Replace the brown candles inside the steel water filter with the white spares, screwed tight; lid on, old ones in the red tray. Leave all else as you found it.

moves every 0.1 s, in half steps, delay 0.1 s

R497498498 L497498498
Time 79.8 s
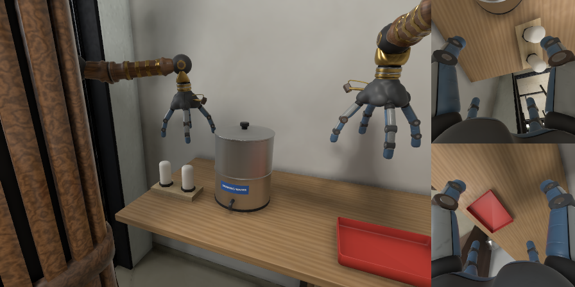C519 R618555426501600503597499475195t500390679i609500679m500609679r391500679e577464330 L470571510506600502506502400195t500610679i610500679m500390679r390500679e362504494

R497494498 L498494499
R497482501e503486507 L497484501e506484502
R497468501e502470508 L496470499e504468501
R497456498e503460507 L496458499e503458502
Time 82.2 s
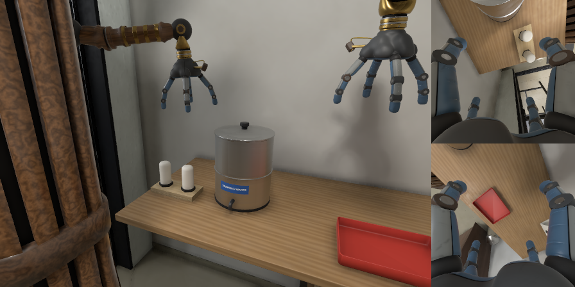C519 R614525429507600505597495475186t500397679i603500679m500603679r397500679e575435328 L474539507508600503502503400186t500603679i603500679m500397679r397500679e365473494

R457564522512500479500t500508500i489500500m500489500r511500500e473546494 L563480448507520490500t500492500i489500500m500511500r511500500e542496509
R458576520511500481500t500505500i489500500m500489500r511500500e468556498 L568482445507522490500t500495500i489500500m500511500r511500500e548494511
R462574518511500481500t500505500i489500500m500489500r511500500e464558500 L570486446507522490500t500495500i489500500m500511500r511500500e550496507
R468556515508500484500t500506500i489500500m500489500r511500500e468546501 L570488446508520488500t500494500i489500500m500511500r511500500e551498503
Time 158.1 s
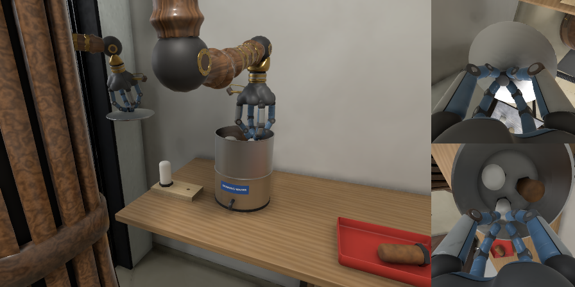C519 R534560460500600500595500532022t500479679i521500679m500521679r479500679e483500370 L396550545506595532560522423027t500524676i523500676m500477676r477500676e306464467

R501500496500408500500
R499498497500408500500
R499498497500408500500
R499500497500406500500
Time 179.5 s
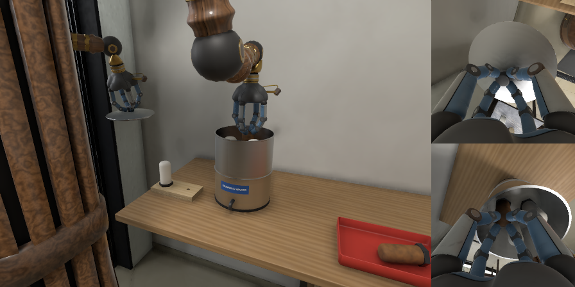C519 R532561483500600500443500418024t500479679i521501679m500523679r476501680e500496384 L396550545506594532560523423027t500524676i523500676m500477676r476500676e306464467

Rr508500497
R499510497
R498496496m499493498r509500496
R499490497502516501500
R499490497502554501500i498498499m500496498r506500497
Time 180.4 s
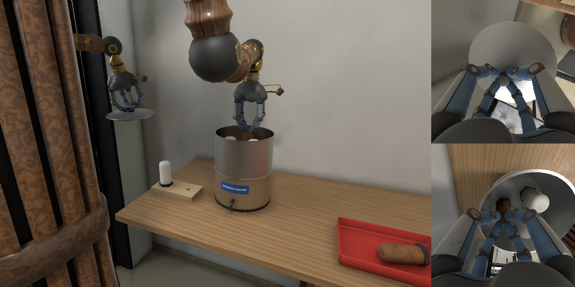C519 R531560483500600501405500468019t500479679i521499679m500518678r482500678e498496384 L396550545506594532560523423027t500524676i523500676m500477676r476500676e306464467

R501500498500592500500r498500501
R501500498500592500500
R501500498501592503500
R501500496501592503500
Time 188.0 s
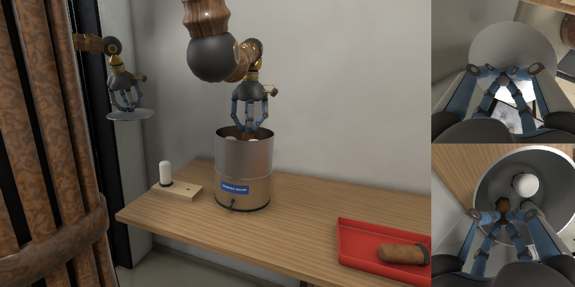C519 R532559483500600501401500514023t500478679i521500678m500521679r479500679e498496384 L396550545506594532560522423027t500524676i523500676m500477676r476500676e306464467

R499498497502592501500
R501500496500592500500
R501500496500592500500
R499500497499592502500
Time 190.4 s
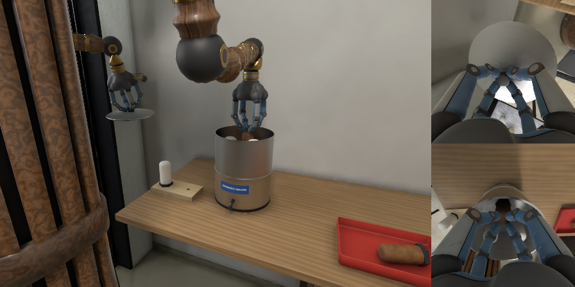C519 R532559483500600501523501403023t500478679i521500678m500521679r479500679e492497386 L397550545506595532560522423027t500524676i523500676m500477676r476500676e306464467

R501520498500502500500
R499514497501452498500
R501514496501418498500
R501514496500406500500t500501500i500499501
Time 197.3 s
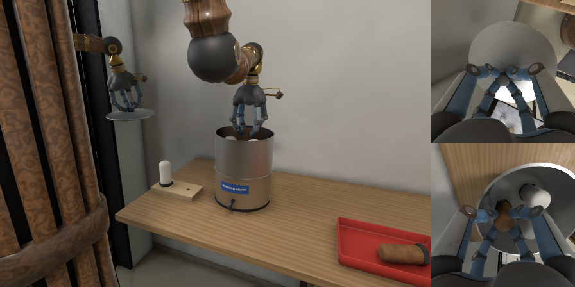C519 R532561483500600502407501464039t500471678i530500678m501530678r471502677e497497383 L397550545506595532560522423027t500524676i523500676m500477676r476500676e306464467

R492408473517500489500
R500410464514500483500
R511420459506500477500
R523442462494502472500
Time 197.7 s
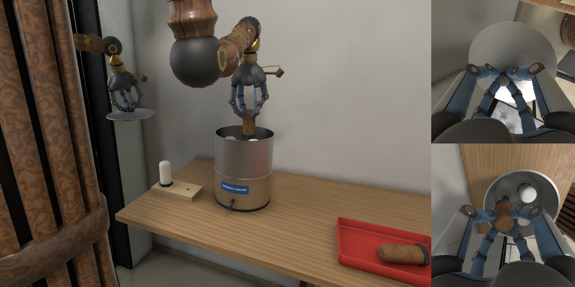C519 R531541478508599512407512465039t500471678i530500678m500530678r471502677e489499376 L396550545506595532560522423027t500524676i523500676m500477676r476500676e306464467

R533462465485502468500
R543472461482502469500
R550476454482502469500
R559484443484502473500
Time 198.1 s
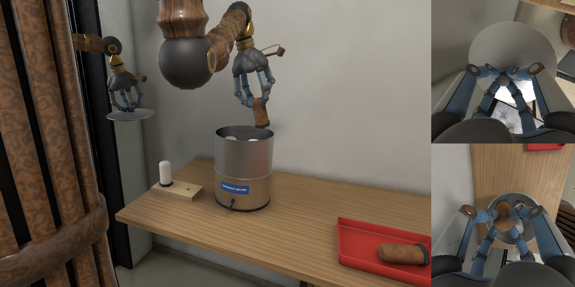C519 R540530469533594503412532464039t500471678i530500678m500530678r471502677e484499373 L397550545506595532560522423027t500524676i523500676m500477676r476500676e306464467

R566494433487500477500
R570512431489500481500
R568532435491500484500
R563550438492500487500t500527484m498460474r538498475
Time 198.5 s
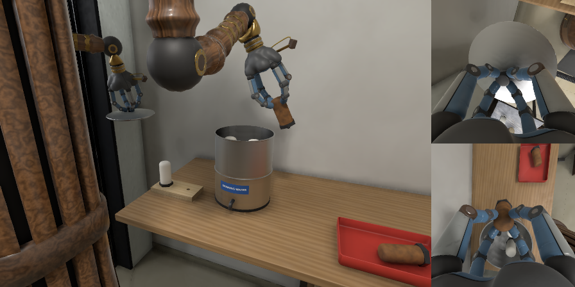C519 R553530457546589495417541461039t500471678i530500678m500530678r471502677e480500369 L396550545506594532560522423027t500524676i523500676m500477676r476500676e306464467

R558562445493500486500
R556566448491500484500
R555566446490500486500
R557566444493498486500
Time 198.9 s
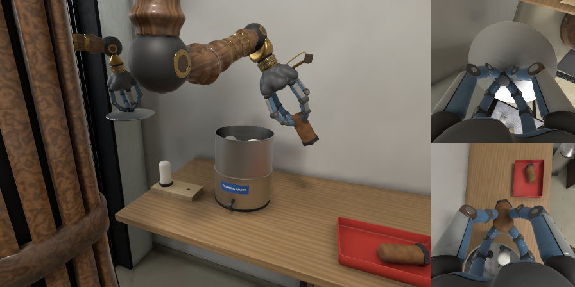C519 R567543445554584490421546458039t500471678i530500678m500530678r471501677e473500365 L397550545506595532560522423027t500524676i523500676m500477676r476500676e306464467

R554566445494498487500e478500493
R554566445494500487500
R555566446492500487500
R554568447492498487500
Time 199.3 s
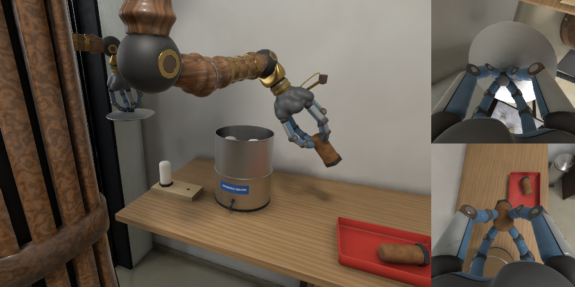C519 R581559431562577484426551455039t500471678i530500678m500530678r471501677e470500363 L396550545506594532560523423027t500524676i523500676m500477676r476500676e306464467

R555568446493498486500
R555568446492500487500
R555566446492500487500
R554566447492500487500
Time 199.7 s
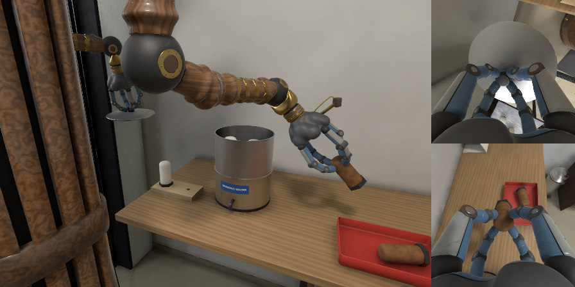C519 R594574420569569479431554452039t500471678i530500678m500530678r471501677e474500364 L397550545506594532560522423027t500524676i523500676m500477676r476500676e306464467

R553566446493500488500
R554566447493498488500
R553564449492498490500
R542552458494500491500
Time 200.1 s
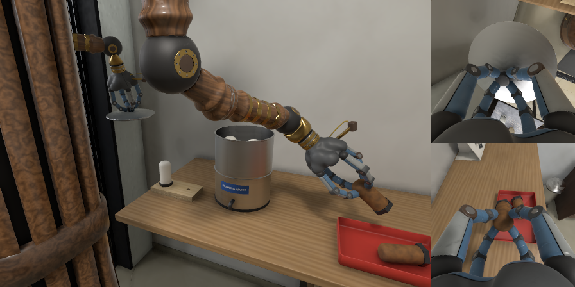C519 R607588408575561475436557448039t500471678i530500678m500530678r471501677e482500367 L397550545506594532560523423027t500524676i523500676m500477676r476500676e306464467

R530536470494500494500
R514518483
hold
hold
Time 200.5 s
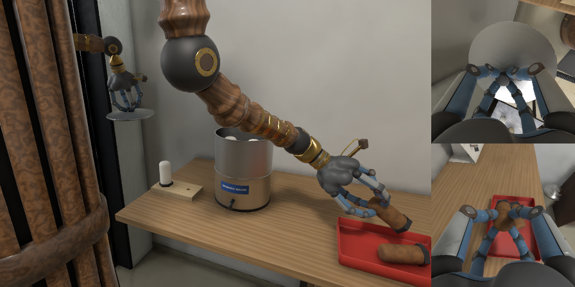C519 R613595403577558473438557446039t500471678i530500678m500530678r471501677e487500368 L397550545506595532560523423027t500524676i523500676m500477676r476500676e306464467

R498498499501500498500
Rm500460473
hold
hold
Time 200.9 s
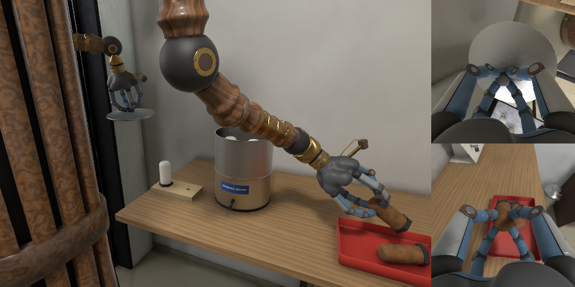C519 R612595403577558473439558446039t500471678i530500678m500530678r471501677e487500368 L396550545506594532560523423027t500524676i523500676m500477676r476500676e306464467

hold
R498520496
R496540495
R497546498
R498544499
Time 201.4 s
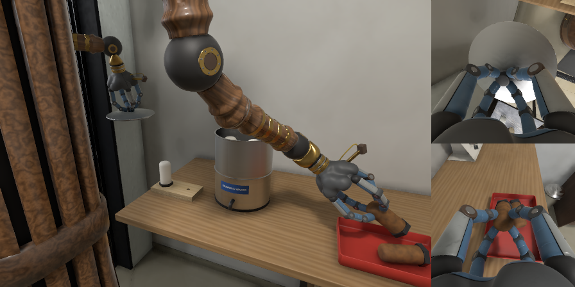C519 R612600403577557473439558446039t500471678i530500678m500530678r471501677e490499370 L396550545506594532560523423027t500524676i523500676m500477676r476500676e306464467

R497538498
R498528499t500521489i468500482m499469482r530499483
R499514497t500507497i488500495m500489495r511500495
R499502497t500499500i501500500m500501500r499500500
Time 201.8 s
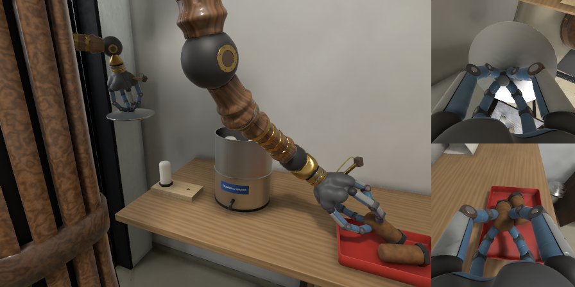C519 R612608403578557473439558446039t500471678i530500678m500530678r471501677e496498373 L397550545506595532560523423027t500524676i523500676m500477676r476500676e306464467

Rt500499500
Rt500499500i501500500m500501500r499500500
Rt500498499i501500499m500501499r499500499 Lt501478487r537500474
Rt500494500i505500500m500505500r495500500 Lt501478487
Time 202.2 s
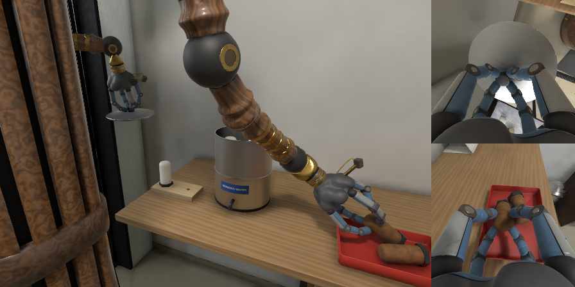C519 R612609403578557473439558446045t500468678i533500679m500533678r468501678e497498373 L396550545506594532560523423027t500524676i523500676m500477676r476500676e306464467

Rt500488500i512500500m500513500r487499500 Lt501478486
Rt500484501i516500500m500520500r482499501 Lt501478486
Rt500487500i513500500m500520499
Rt500493500m501515499
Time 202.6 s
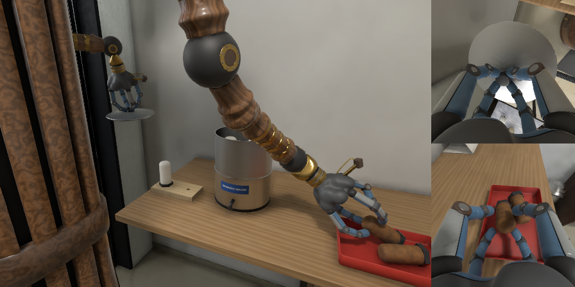C519 R612609403578557473439558446076t500454679i545500678m500549679r454501678e497498373 L397550545506595532560523423027t500524676i523500676m500477676r476500676e306464467

hold
Rm500501500
Rm500493501
R498498499m500491501
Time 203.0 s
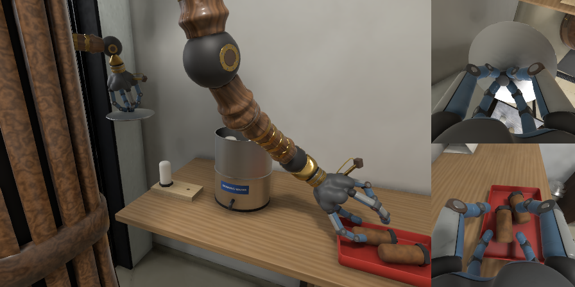C519 R612609403578557473439558446090t500450679i550500679m500560678r449500678e497498373 L397550545506594532560523423027t500524676i523500676m500477676r476500676e306464467

R496496499m500493501
R494496498
R490498501
R483496503
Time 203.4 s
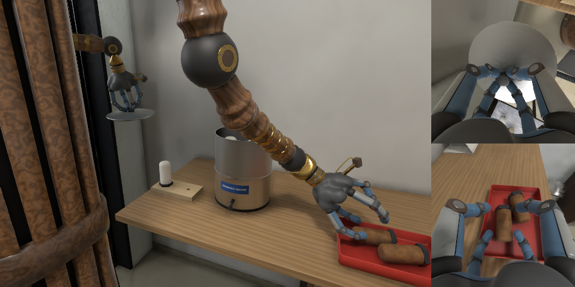C519 R610608403577557473439558446082t500450679i550500679m500551679r449500678e495499373 L397550545506595532560523423027t500524676i523500676m500477676r476500676e306464467

R471488507502500501500
R460480514502500504500t500502500i498500500m500497500r502500500
R459462518508500510500t500508500i492500500m500491500r508500500
R467442521513500516500t500501500i499500500m500498500r501500500
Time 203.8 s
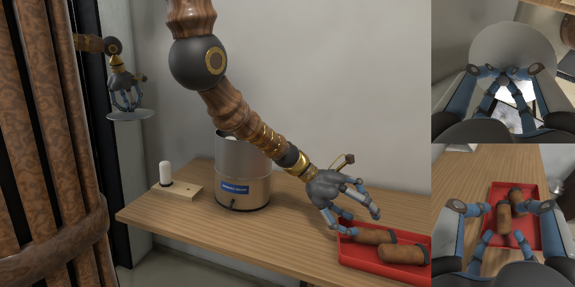C519 R603605406576560474437557447079t500451678i549500679m500550679r450500678e485500368 L397550545506595532560523423027t500524676i523500676m500477676r476500676e306464467

R468432529518500517500t500509497i486500496m500485495r514500496
R462428542524500518500t500503500i497500500m500496500r503500500
R458426549528500519500i497500501m500497501r503500501
R456426552528500519500t500501502i500500502m500501502r500500502e455496489
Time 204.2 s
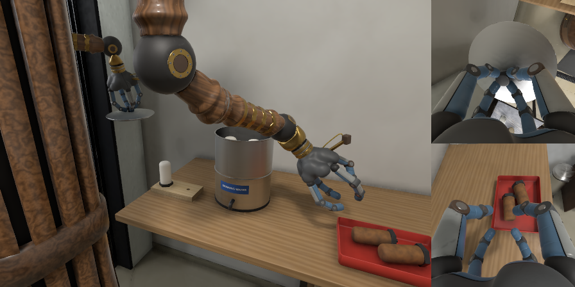C519 R594590415567573485429555456062t500458678i541500677m500540678r459500677e472500362 L396550545506595532560522423027t500524676i523500676m500477676r476500676e306464467

R454426551526500519500t500504499i493500498m500493498r506500498
R454426551523500523500t500516494i477500490m500476490r523500491
R456426552524502526500t500501500i498500500m500499500r501500500
R457426553523504527500t500506499i492500498m500493498r508500498
